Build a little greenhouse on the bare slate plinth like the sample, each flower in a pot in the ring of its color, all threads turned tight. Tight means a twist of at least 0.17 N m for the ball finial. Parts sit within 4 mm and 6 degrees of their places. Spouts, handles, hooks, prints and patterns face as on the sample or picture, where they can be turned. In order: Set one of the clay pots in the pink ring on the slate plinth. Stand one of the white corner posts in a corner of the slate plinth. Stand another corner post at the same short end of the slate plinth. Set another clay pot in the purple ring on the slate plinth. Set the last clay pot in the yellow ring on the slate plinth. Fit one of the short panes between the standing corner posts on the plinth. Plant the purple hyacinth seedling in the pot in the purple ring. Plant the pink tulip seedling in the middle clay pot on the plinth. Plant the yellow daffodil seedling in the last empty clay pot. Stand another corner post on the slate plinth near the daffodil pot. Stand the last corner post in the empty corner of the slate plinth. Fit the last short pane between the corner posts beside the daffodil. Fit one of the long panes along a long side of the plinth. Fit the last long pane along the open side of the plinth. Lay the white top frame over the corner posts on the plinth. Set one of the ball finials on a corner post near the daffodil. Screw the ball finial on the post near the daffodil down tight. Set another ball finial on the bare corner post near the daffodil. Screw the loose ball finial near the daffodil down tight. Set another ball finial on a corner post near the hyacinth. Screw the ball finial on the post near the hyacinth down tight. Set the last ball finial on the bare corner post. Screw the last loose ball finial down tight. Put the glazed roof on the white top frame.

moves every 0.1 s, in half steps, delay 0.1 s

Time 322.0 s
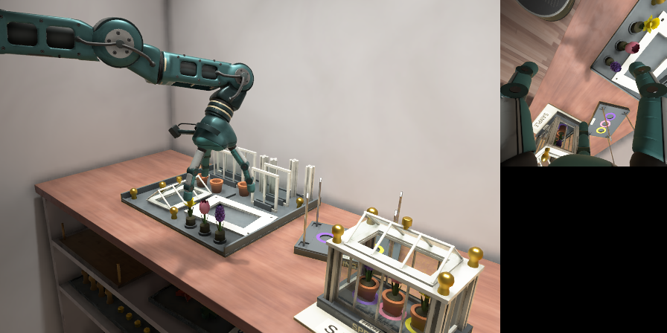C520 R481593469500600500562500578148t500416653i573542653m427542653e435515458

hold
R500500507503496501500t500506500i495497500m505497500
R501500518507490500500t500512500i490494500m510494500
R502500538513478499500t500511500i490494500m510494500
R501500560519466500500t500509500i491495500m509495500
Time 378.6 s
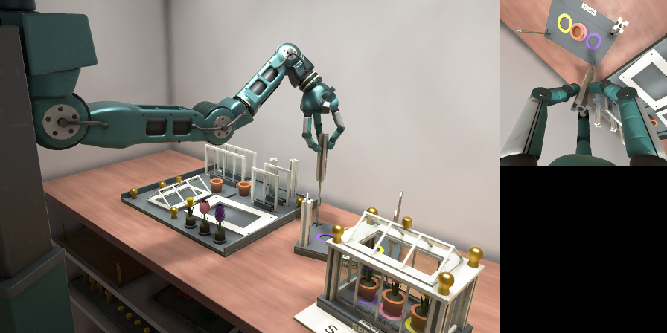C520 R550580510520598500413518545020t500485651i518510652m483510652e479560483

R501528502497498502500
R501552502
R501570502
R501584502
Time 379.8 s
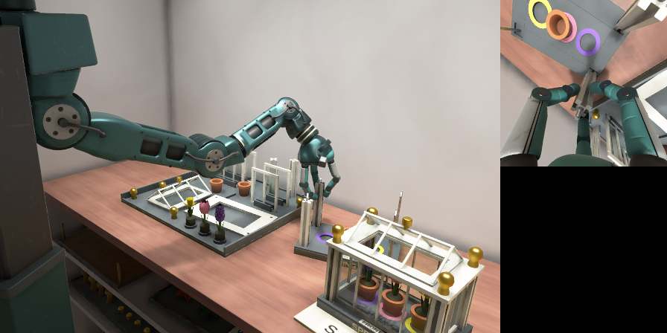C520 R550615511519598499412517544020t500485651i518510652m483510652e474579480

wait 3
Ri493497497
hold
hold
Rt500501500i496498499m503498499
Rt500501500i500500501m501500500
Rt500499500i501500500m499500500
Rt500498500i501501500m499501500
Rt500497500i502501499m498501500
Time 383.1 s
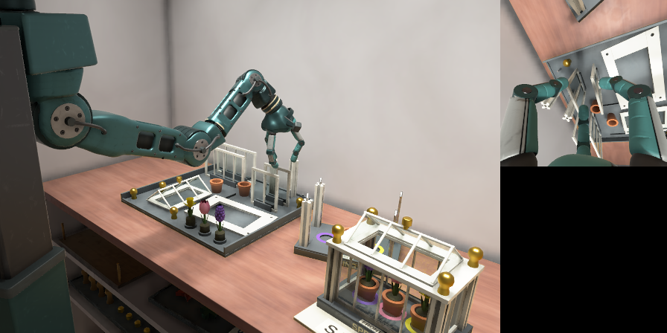C520 R523600541511599506401511497056t500464652i532518652m469518652e463577492

R428512581499462505500
R428516579500462504500
R436530572501466506500
R446548561501472506500
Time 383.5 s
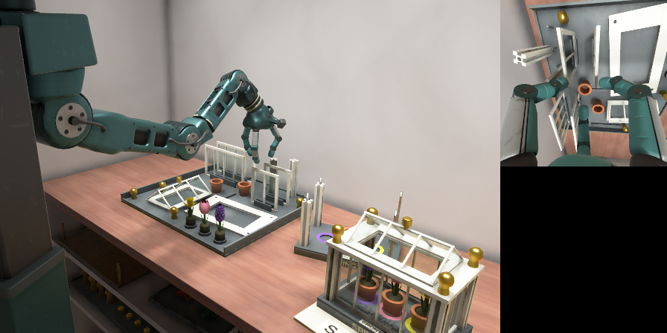C520 R508603558505600507405507470056t500464652i532518652m469518652e456575498

R460570543502480503500
R476582526501488502500
R489576513501494502500
R494562509
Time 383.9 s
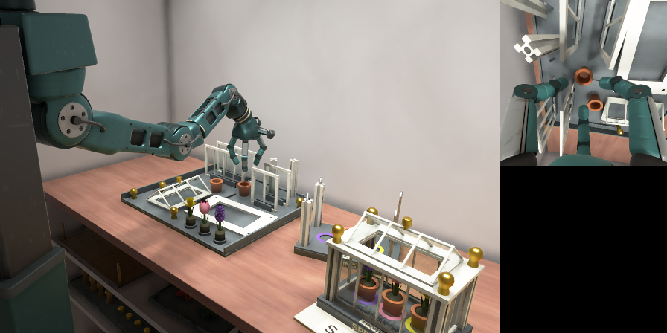C520 R499617568501600508411504455056t500464652i532518652m469518652e451577500

R495544503502498499500
R497528502
hold
R500502500
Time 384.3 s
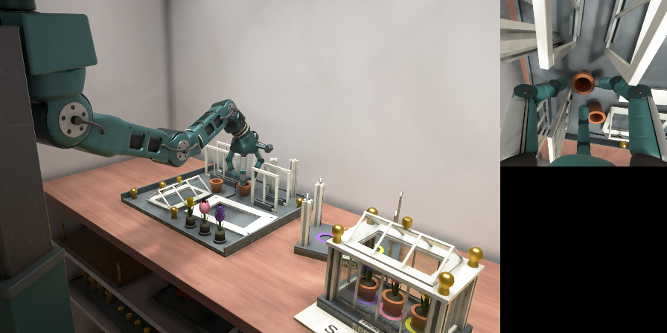C520 R498627569501600508411504454056t500464652i532518652m469518652e450581499

hold
hold
hold
R503508501
R504516502
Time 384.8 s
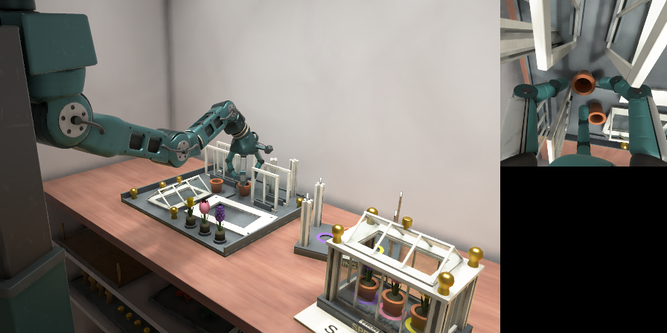C520 R498627569501600508411505454056t500464652i532518652m469518652e450581499

R503524501
R503528501
R500526500
R500516500
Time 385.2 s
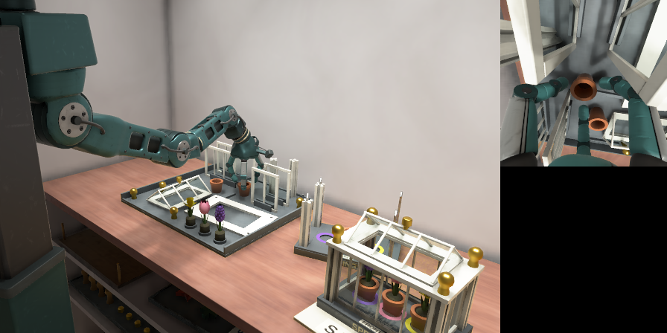C520 R498632569501600508411504454056t500464652i532518652m469518652e450581499

hold
hold
R500500500
hold
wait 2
